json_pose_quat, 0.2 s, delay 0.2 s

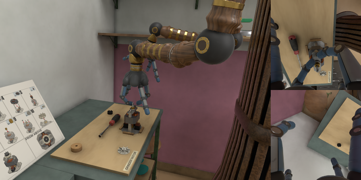R 517 -389 247, 33 -14 -93, 31 95 -3, 171, tips 0 -96 179, 141 0 162, 0 95 179, -146 0 158. L 454 -76 130, 0 0 -100, -77 -64 0, 16, tips 0 18 163, 144 0 159, -1 -17 162, -144 0 159. Base. Camera 200 815 471, 26 -93 -27, -96 -29 4
{"right": {"position": [0.517, -0.389, 0.247], "rotation": [0.179, 0.153, 0.971, -0.043], "gripper": 0.171, "thumb": [0.000, -0.096, 0.179], "index": [0.141, 0.000, 0.162], "middle": [0.000, 0.095, 0.179], "ring": [-0.146, 0.000, 0.158]}, "left": {"position": [0.454, -0.076, 0.130], "rotation": [0.002, -0.905, 0.426, 0.000], "gripper": 0.016, "thumb": [0.000, 0.018, 0.163], "index": [0.144, 0.000, 0.159], "middle": [-0.001, -0.017, 0.162], "ring": [-0.144, 0.000, 0.159]}, "base": [0.000, 0.000, 0.000]}

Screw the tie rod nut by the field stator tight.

{"right": {"position": [0.505, -0.333, 0.239], "rotation": [0.148, 0.192, 0.970, -0.029], "gripper": 0.144, "thumb": [0.000, -0.085, 0.179], "index": [0.146, 0.000, 0.157], "middle": [0.000, 0.077, 0.179], "ring": [-0.146, 0.000, 0.157]}, "left": {"position": [0.458, -0.044, 0.168], "rotation": [0.017, -0.908, 0.418, -0.020], "index": [0.146, 0.000, 0.158], "middle": [0.000, -0.017, 0.162], "ring": [-0.147, 0.000, 0.157]}}
